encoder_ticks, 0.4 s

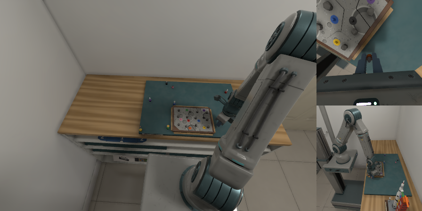R joints 24 33 -1 131 2 16 -71, 399 -153 54, 0 1 -100, 71 -70 -1, 14. Torso joints 535. Base. Camera -4 157 756, 57 6 -82, 10 -99 0
2317,2425,2040,3536,2069,2234,1238,14,535,0,0,2048

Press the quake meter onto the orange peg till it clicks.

2178,2357,2042,3627,2066,2210,1322,0,535,0,0,2048
